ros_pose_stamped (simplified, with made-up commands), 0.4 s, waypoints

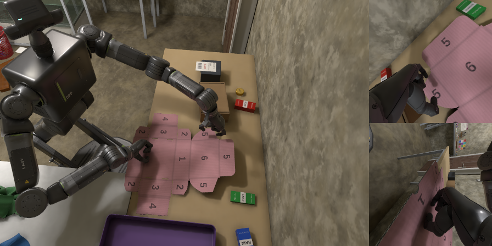R 434 -43 4, 63 21 -75, -31 95 0, 9, tips 17 29 106, 18 64 107, 6 43 75, -10 40 66, -21 39 60. L 653 149 56, -33 -8 -94, -91 -22 34, 36, tips 16 -14 109, 14 -86 111, 6 -44 74, -10 -40 66, -22 -39 59. Base. Camera 790 -513 1053, -22 54 -81, 92 39 1
right_pose: {position: {x: 0.4340, y: -0.0430, z: 0.0035}, orientation: {x: -0.147, y: 0.923, z: 0.058, w: 0.350}}
right_gripper: {position: 0.0094}
right_thumb: {thumb_x: 0.0166, thumb_y: 0.0291, thumb_z: 0.1061}
right_index: {index_x: 0.0178, index_y: 0.0637, index_z: 0.1071}
right_middle: {middle_x: 0.0063, middle_y: 0.0434, middle_z: 0.0746}
right_ring: {ring_x: -0.0099, ring_y: 0.0400, ring_z: 0.0664}
right_little: {little_x: -0.0214, little_y: 0.0394, little_z: 0.0597}
left_pose: {position: {x: 0.6535, y: 0.1491, z: 0.0563}, orientation: {x: 0.774, y: -0.609, z: -0.107, w: 0.136}}
left_gripper: {position: 0.0360}
left_thumb: {thumb_x: 0.0155, thumb_y: -0.0136, thumb_z: 0.1095}
left_index: {index_x: 0.0145, index_y: -0.0855, index_z: 0.1106}
left_middle: {middle_x: 0.0063, middle_y: -0.0437, middle_z: 0.0741}
left_ring: {ring_x: -0.0098, ring_y: -0.0400, ring_z: 0.0660}
left_little: {little_x: -0.0216, little_y: -0.0391, little_z: 0.0593}
base: {forward: 0.0000, left: 0.0000, turn_left: 0.000}

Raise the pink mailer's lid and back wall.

right_pose: {position: {x: 0.4330, y: -0.0450, z: -0.0097}, orientation: {x: -0.147, y: 0.926, z: 0.053, w: 0.345}}
right_gripper: {position: 0.0156}
right_thumb: {thumb_x: 0.0236, thumb_y: 0.0272, thumb_z: 0.1091}
right_index: {index_x: 0.0163, index_y: 0.0711, index_z: 0.1125}
right_middle: {middle_x: 0.0063, middle_y: 0.0435, middle_z: 0.0748}
right_ring: {ring_x: -0.0107, ring_y: 0.0401, ring_z: 0.0660}
right_little: {little_x: -0.0212, little_y: 0.0395, little_z: 0.0597}
left_pose: {position: {x: 0.6242, y: 0.1375, z: 0.1008}, orientation: {x: 0.768, y: -0.612, z: -0.115, w: 0.148}}
left_gripper: {position: 0.0307}
left_thumb: {thumb_x: 0.0155, thumb_y: -0.0134, thumb_z: 0.1095}
left_index: {index_x: 0.0163, index_y: -0.0738, index_z: 0.1095}
left_middle: {middle_x: 0.0063, middle_y: -0.0437, middle_z: 0.0747}
left_ring: {ring_x: -0.0098, ring_y: -0.0400, ring_z: 0.0662}
left_little: {little_x: -0.0213, little_y: -0.0392, little_z: 0.0591}
base: {forward: 0.0000, left: -0.0001, turn_left: 0.000}
